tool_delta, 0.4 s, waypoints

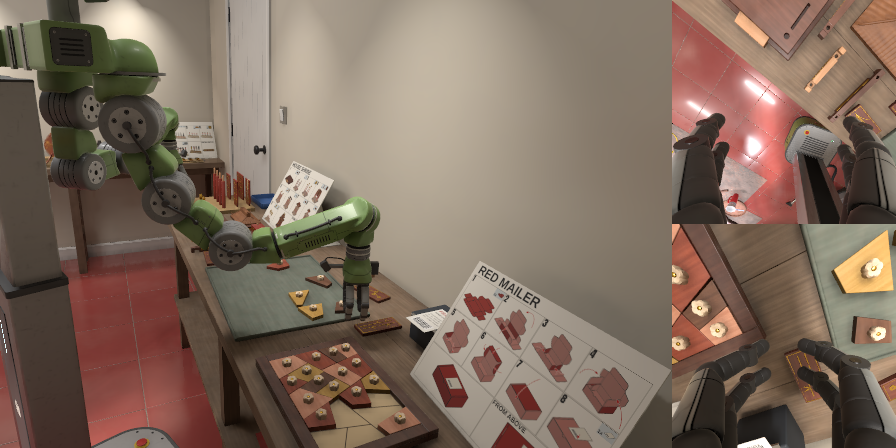R 71 565 1050, 0 100 0, -7 0 100, 30, tips 19 -23 146, 18 23 146, -18 23 146, -18 -24 146. L -602 430 1699, 0 100 0, 90 0 -43, 126, tips 18 74 147, 18 -74 147, -18 -74 147, -18 74 147. Base. Camera 640, 1 30 95, 100 -4 0

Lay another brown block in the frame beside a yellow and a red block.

R498627511500500468501t500500500i500500500m500500500r500500500 L500500500500500500500 B500500500
